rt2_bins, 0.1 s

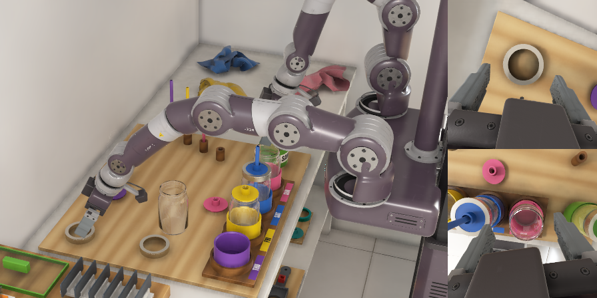R 342 -125 213, 29 7 -95, 30 -95 2, 88. L 704 204 76, 48 1 -88, 15 -99 7, 90. Base. Camera -24 1515 1211, 24 -81 -53, -96 -29 2

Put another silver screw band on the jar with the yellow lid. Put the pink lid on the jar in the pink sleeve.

0 141 141 124 120 134 161 124 134 128 125 131 127 122 10 128 128 128
